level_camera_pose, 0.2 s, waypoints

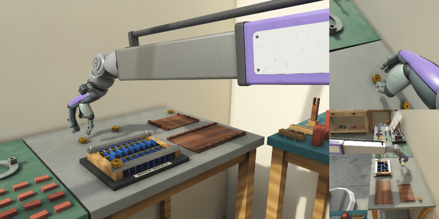R -262 295 830, 0 100 0, -87 0 49, 35, tips 15 23 122, 24 72 123, 6 73 123, -9 31 78, -18 32 70. Base. Camera 337, 0 27 96, 100 1 0
R435574457500600500413500549035t500500500i500500500m500500500r500500500l500500500 B500500500

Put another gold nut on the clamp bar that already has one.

R435578457500600500413500549022t500508500i500492500m500494500 B499500500
